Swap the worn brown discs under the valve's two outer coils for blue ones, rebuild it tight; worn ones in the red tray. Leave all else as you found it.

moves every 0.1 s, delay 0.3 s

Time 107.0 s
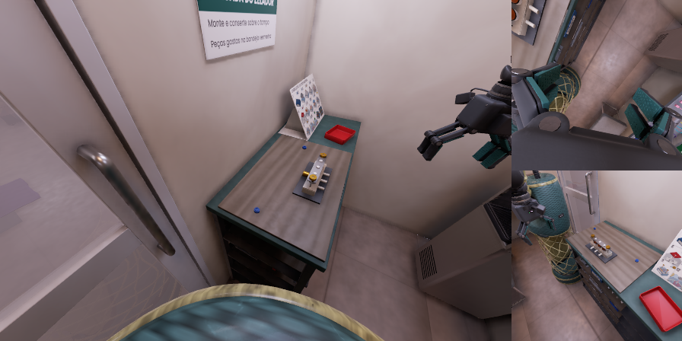C542 R622569332500600499597500474112e538459264 E515542

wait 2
R499501500
R499502500499501501500e504500500
R498504499498502501500e507499500
R498506499498503502500e509499500
R497508499497503502500e512499500
R496510499497504503500e514499500
R496511499496505503500e516499501
R496512498495505503500e519499500
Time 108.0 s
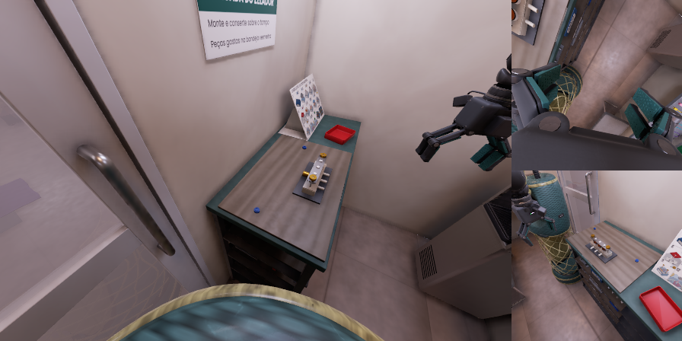C542 R622571332498600497596501472112e540459264 E515542

R495512498495505503500e521499500
R494514497494506503500e524499500
R493514497494507503500e526499500
R493515497493508503500e528500499
R493515497493508503500e530501499
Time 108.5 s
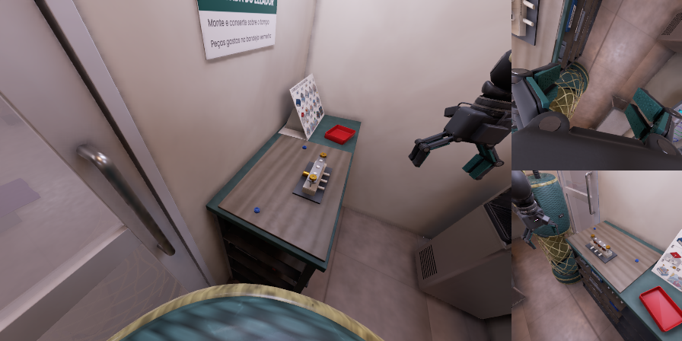C542 R620577331493599490593503463112e550458265 E515542

R493515497493508503500e532502499
R492514497492508502500e534503498
R492514498492508501500e536504498
R493513498492508501500e537505497
R493512497492509500500e538507497
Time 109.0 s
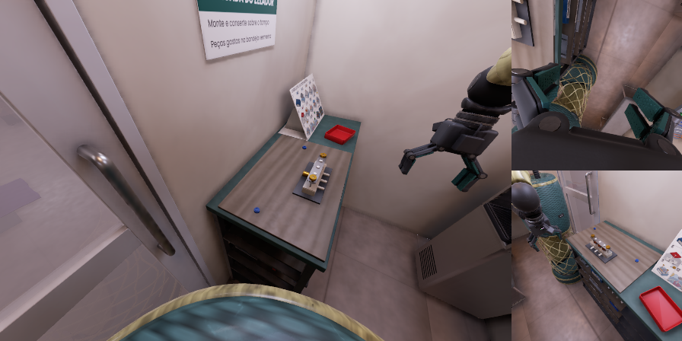C542 R616585330485597479587502450112e565459264 E515542

R493512498492509499500e540508496
R494511498492509498500e541509496
R495511499493509498500e541511495
R496510500494509497500e541513494
R496508500494509496500e542514493
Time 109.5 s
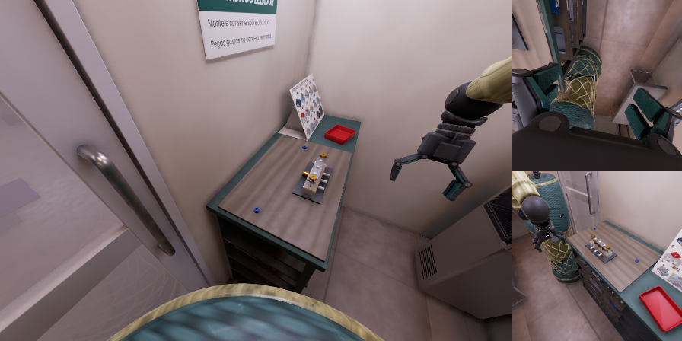C542 R612592328481593467577494437112e584462263 E515542

R497507500494510495500e542516493
R499506501495511495500e542518492
R500505503496511494500e541519491
R501504503497511493500e541520490
R502503504498511493500e541521489
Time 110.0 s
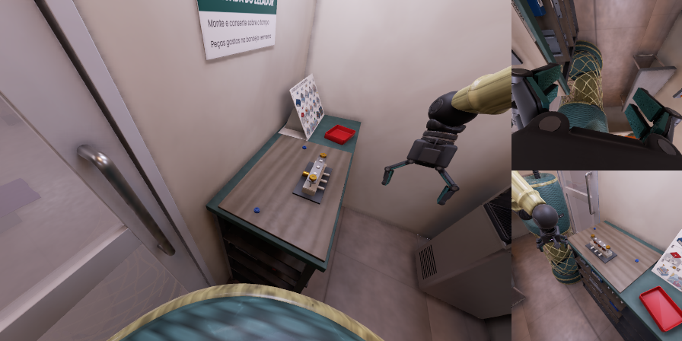C542 R610597328481589459564480426112e606469260 E515542

R503502504499511493500e540523488
R505501505500512492500e538524487
R507501506501513492500e536525487
R507499506502514492500e535526487
R509499507502514492500e533526486
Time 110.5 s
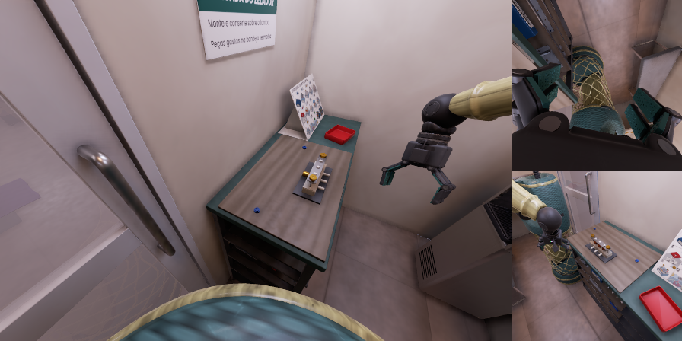C542 R611599330484589458545469416112e628480254 E515542

R511498507503515492500e531527486
R511497507504515492500e530527485
R512496506504516492500e529528484
R513496506504516493500e526528485
R515495506505516493500e524527484
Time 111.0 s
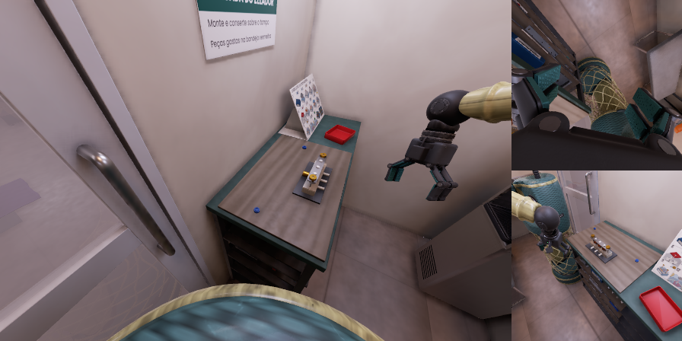C542 R616598334488593465516467407112e645494247 E515542

R515494505505517493500e523526484
R515494504505517494500e521526485
R516495504505516495500e518525485
R517495504505516495500e517525485
R516494503505516496500e515523486
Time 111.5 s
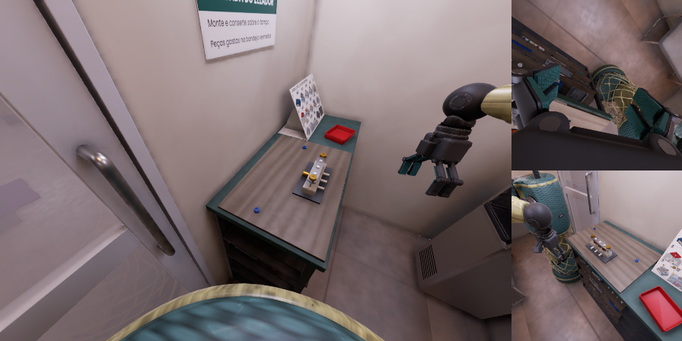C542 R624596337493597476483475405112e659509238 E515542

R516494502505515496500e514522486
R515494502505514496500e512521487
R515495501505514497500e510519489
R514495500504513497500e509517489
R513495500504512498500e508516490
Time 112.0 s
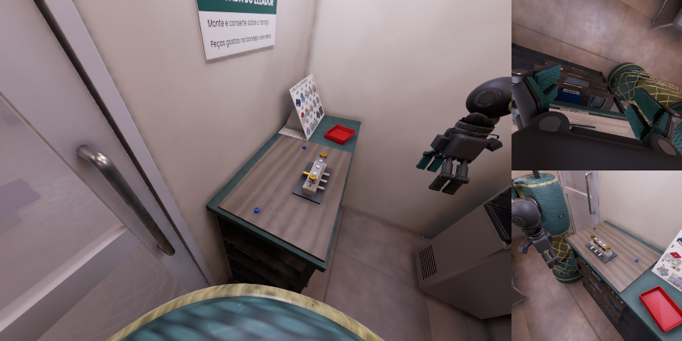C542 R633593339495599487454487412112e668521231 E515542

R512496500504511498500e506513491
R511496500503509498500e505511492
R509496500502508498500e505511494
R507497500502507499500e504510495
R505498499502505499500e503507495
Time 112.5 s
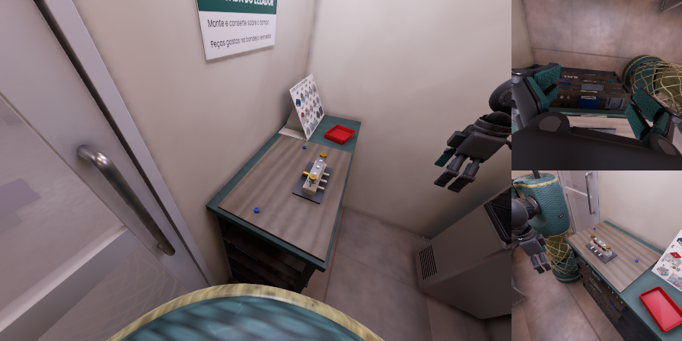C542 R641591339498600496434496425112e673530224 E515542

R504499499501503499500e502505496
hold
R500499500500501500500
hold
hold
